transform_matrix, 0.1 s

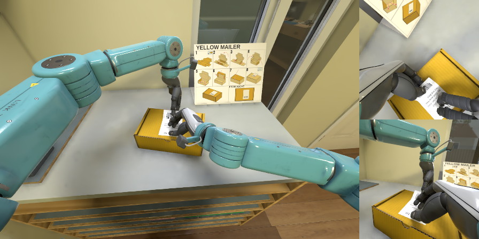R 475 126 978, 11 68 -72, 94 16 30, 15, tips 13 29 125, 21 59 126, 3 60 126. L 554 141 977, -70 -8 -71, -71 -3 70, 0, tips 15 -40 123, 21 -52 125, 4 -51 125. Base. Head 14 43. Camera 170 20 1314, 71 18 -68, 25 -97 0
right matrix: -0.325 0.939 0.113 0.475 0.713 0.165 0.682 0.126 0.622 0.302 -0.723 0.978; gripper: 0.015; thumb: 0.013 0.029 0.125; index: 0.021 0.059 0.126; middle: 0.003 0.060 0.126
left matrix: 0.075 -0.710 -0.700 0.554 -0.996 -0.025 -0.081 0.141 0.040 0.704 -0.709 0.977; gripper: 0.000; thumb: 0.015 -0.040 0.123; index: 0.021 -0.052 0.125; middle: 0.004 -0.051 0.125
base: 0.000 0.000 0.000
head: 0.251 0.748

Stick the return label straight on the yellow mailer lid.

right matrix: -0.326 0.939 0.114 0.474 0.713 0.165 0.682 0.132 0.621 0.303 -0.723 0.980; gripper: 0.012; thumb: 0.015 0.033 0.125; index: 0.021 0.059 0.125; middle: 0.004 0.060 0.126
left matrix: 0.075 -0.709 -0.701 0.554 -0.996 -0.016 -0.090 0.142 0.052 0.705 -0.707 0.978; thumb: 0.016 -0.050 0.120; index: 0.020 -0.046 0.122; middle: 0.004 -0.046 0.123
base: 0.000 0.000 0.001
